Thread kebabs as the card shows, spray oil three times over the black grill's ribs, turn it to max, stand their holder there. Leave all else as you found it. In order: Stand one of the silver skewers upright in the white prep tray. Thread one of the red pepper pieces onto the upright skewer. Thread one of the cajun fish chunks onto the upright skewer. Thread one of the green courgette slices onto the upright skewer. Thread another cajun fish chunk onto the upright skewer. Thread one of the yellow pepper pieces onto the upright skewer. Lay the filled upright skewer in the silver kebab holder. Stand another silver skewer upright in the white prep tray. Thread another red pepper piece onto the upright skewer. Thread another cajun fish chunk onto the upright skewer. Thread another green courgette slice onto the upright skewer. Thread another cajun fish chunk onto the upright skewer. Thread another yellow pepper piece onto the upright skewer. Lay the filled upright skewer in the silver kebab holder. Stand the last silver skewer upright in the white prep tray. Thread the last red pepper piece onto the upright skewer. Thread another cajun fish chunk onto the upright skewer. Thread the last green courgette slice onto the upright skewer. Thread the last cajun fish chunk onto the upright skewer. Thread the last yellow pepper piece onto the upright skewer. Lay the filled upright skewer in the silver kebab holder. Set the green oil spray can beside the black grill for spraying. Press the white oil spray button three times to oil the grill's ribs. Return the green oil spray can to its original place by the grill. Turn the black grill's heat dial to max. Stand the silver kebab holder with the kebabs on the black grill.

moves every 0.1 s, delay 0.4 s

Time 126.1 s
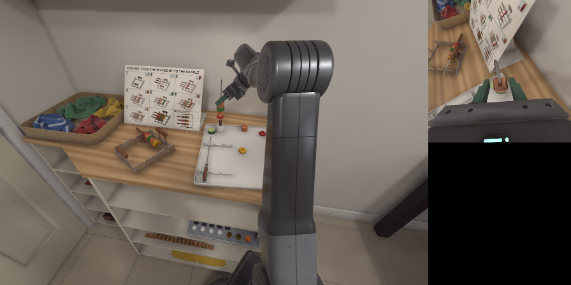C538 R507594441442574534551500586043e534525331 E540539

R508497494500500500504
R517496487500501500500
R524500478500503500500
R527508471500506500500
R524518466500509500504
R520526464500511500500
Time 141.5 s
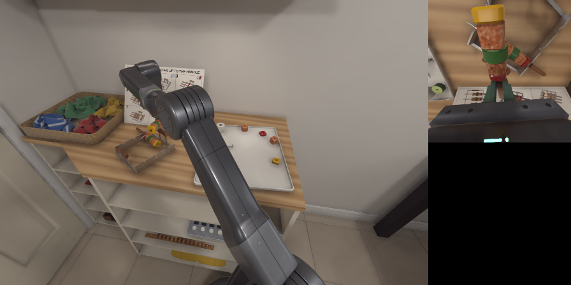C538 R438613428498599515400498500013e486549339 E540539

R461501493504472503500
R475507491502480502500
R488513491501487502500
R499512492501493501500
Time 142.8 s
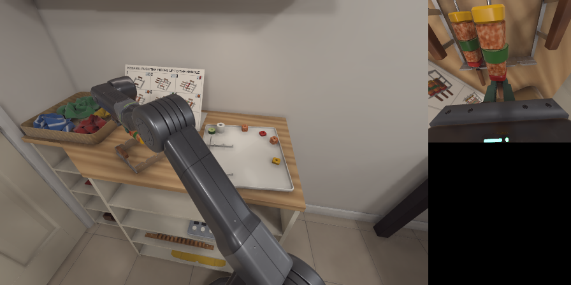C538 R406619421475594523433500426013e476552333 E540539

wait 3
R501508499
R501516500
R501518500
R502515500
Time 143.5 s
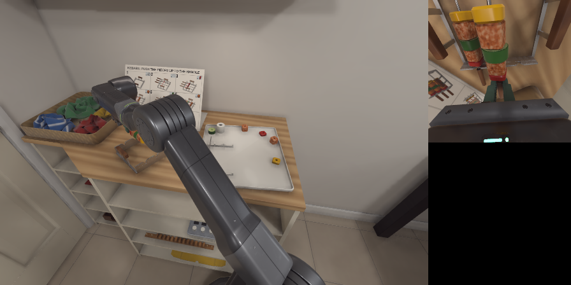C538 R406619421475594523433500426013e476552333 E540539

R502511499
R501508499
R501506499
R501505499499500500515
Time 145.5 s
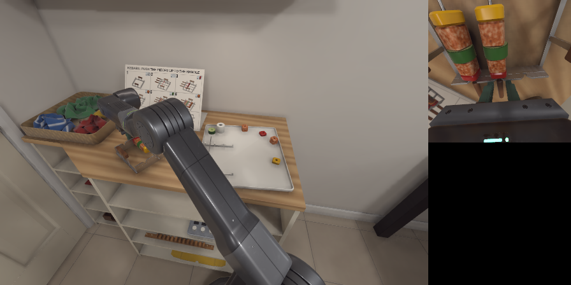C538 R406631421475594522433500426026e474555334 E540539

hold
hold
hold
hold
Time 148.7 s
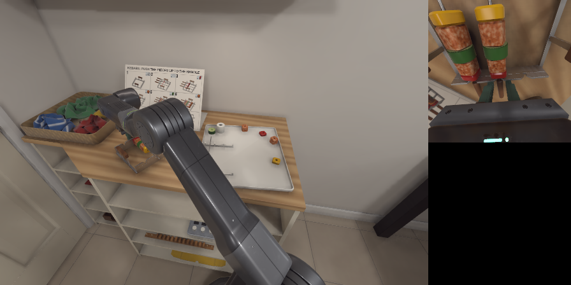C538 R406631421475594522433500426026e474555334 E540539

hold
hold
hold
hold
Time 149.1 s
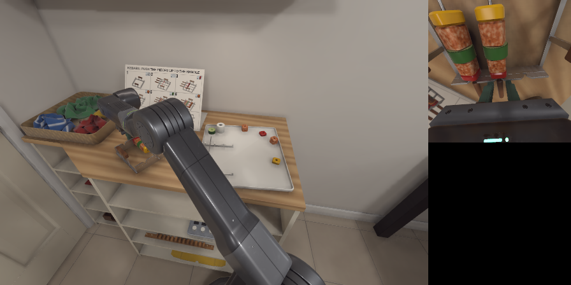C538 R406631421475594522433500426026e474555334 E540539

hold
hold
hold
hold
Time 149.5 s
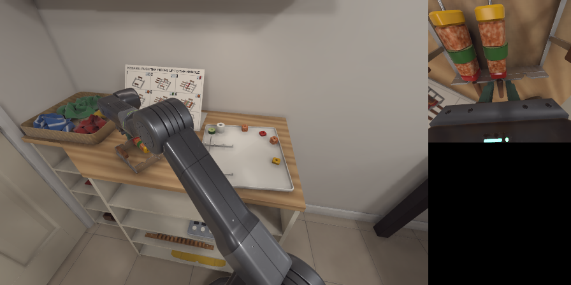C538 R406631421475594522433500426026e474555334 E540539

hold
hold
hold
hold
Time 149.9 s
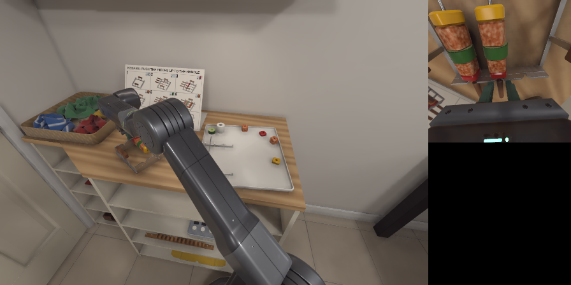C538 R406631421475594522433500426026e474555334 E540539

hold
hold
hold
hold
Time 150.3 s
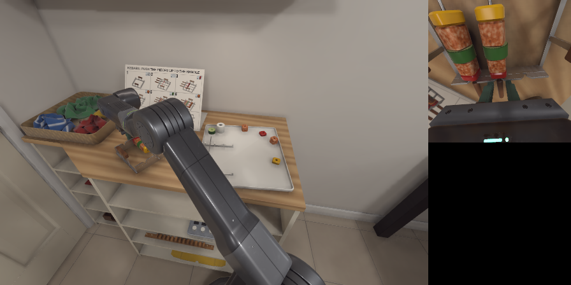C538 R406631421475594522433500426026e474555334 E540539

hold
hold
hold
hold
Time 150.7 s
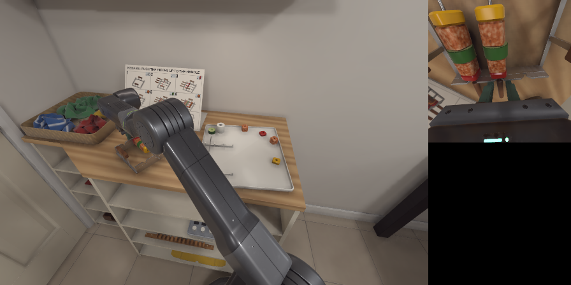C538 R406631421475594522433500426026e474555334 E540539

hold
hold
hold
hold
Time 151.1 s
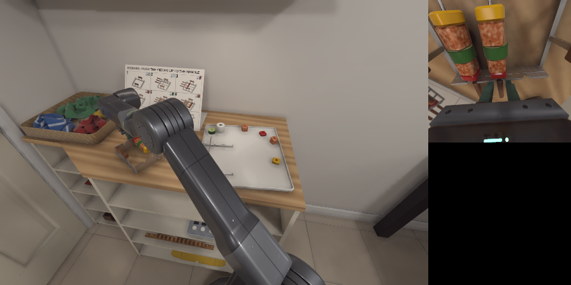C538 R406631421475594522433500426026e474555334 E540539

hold
hold
hold
hold
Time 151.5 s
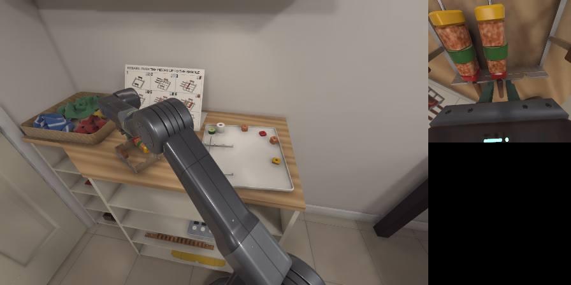C538 R406631421475594522433500426026e474555334 E540539

hold
hold
hold
hold
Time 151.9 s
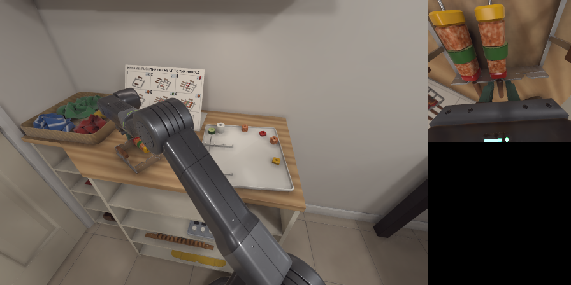C538 R406631421475594522433500426026e474555334 E540539

hold
hold
hold
hold
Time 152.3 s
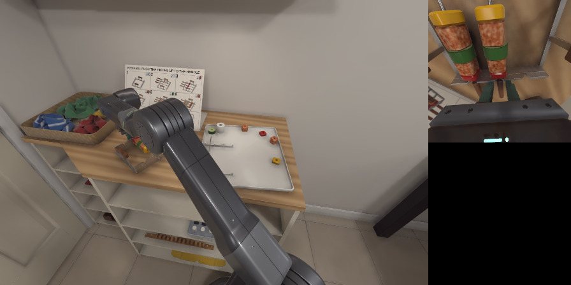C538 R406631421475594522433500426026e474555334 E540539

R501489499
R502479498501499500496
R508482492501494501500
R516490484500488501500
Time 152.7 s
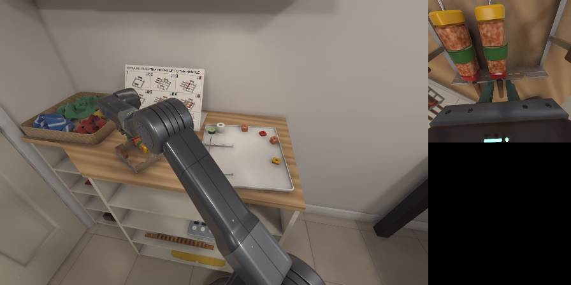C538 R406631421475594522433500426026e474555334 E540539

R525491475500481501506
R532488467501474502500
R536487462501471502500
R537488461500470502500
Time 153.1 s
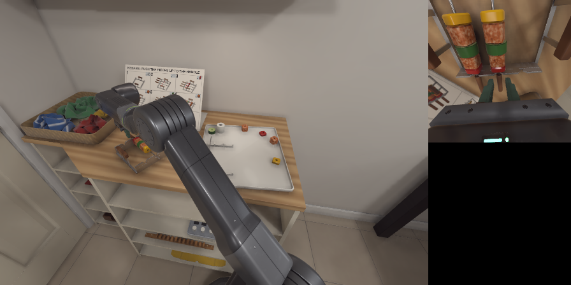C538 R407625420473594522436500423026e477551333 E540539

R537488461500469502500
R537487460500469502500
R538487460499470502500
R539488460499470502500
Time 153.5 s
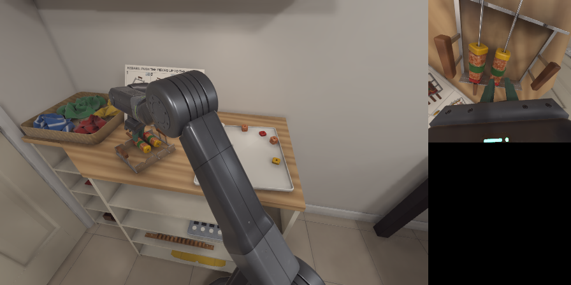C538 R420621406464593512468500405022e489535325 E540539

R539488460499469502500
R539487460498469501500
R539487460498469501500
R540488460498469501500
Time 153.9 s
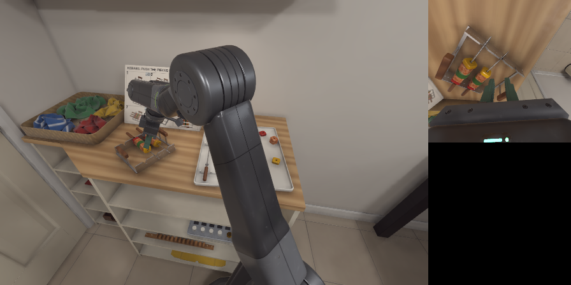C538 R436615389459591495514501401022e502524317 E540539

R541488460498469501500
R541487461498469501500
R542487462497469501500
R542488464497469500500
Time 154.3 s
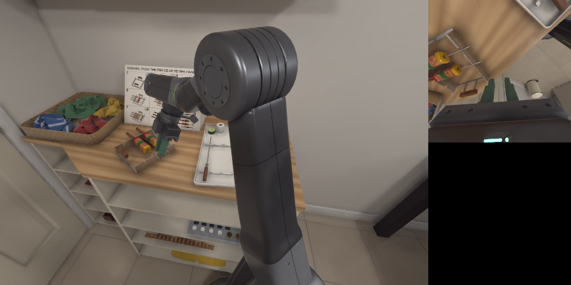C538 R453610371464590475557501418022e512518309 E540539

R544491474497469500500
R544496489497471500500
R533504516498482499500
R520510540499492499500
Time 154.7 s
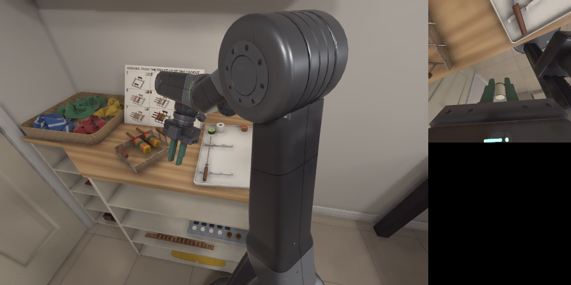C538 R471605354477588459588501453022e520513301 E540539

R513514549
R511515547
R509515538
R506515528
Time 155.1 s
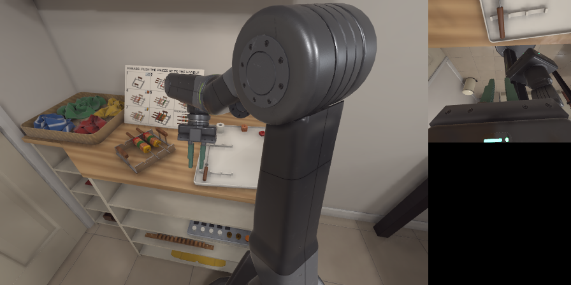C538 R488603351494587451599501490022e522513301 E540539

R503514515
R501513504
R500507499
hold
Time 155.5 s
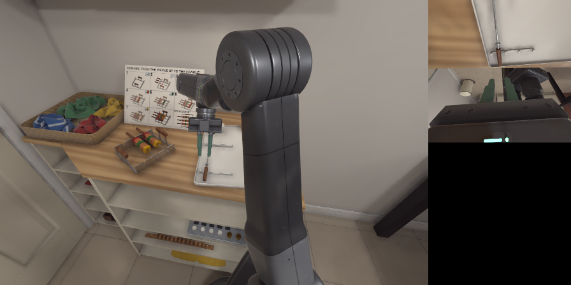C538 R493610370495586450600501492022e517520318 E540539

hold
hold
hold
hold
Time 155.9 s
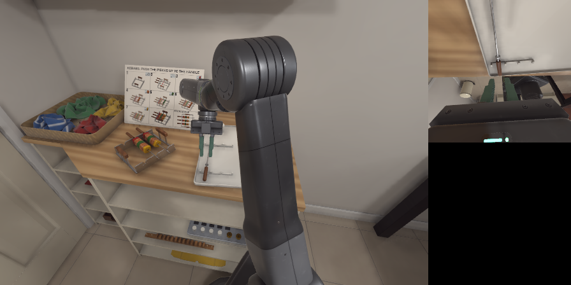C538 R494615374496586450600500492022e516523322 E540539

hold
hold
hold
hold
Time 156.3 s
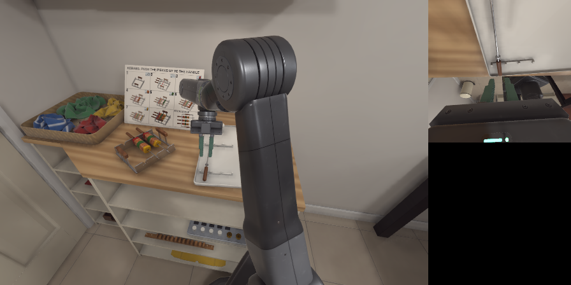C538 R494615374496587450600500492022e516523322 E540539

hold
hold
hold
hold
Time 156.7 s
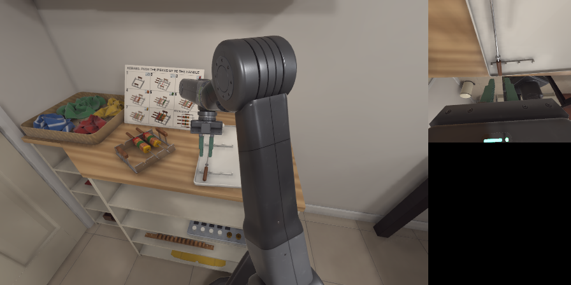C538 R494615374496587450600500492022e516523322 E540539

hold
R500507498
R500515498
R500523499
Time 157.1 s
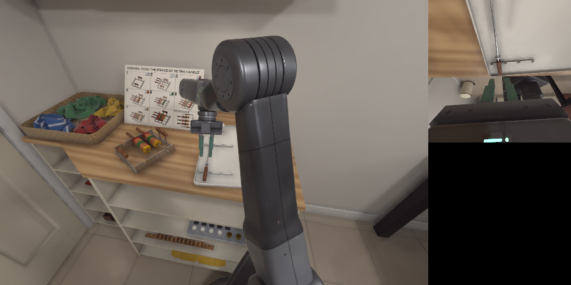C538 R493615374496587450600500492022e516523322 E540539

R500527499
R501526499
R501522499
R501515499
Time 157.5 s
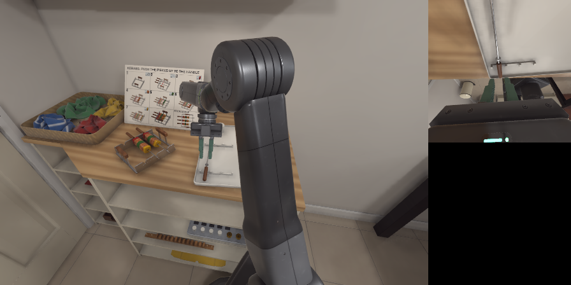C538 R493619374496586450600500492022e515523323 E540539

R500509499
R500504499
hold
R501500499501500500478
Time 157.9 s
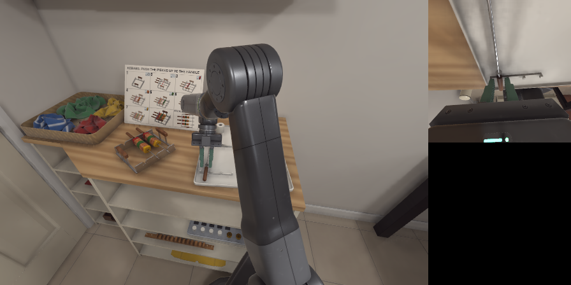C538 R493630374496586450600500492022e513527328 E540539

hold
hold
R500500499500500500500
hold
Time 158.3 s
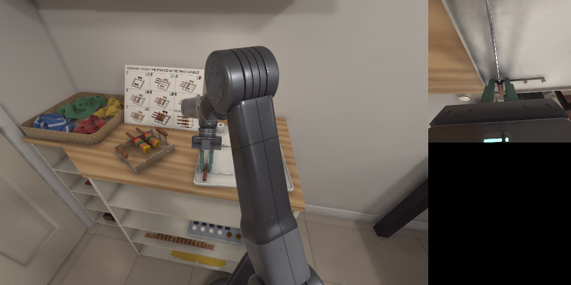C538 R493632374496586450600500492022e512527329 E540539

hold
hold
hold
R500490499
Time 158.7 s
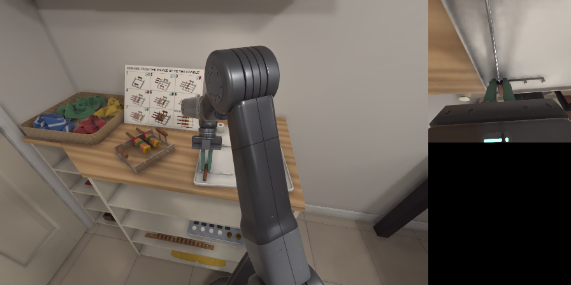C538 R493632374496587450600500492013e512527329 E540539

R501479500500501500500
R502469502502506499500
R502467505503513499500
R503476510506524498500
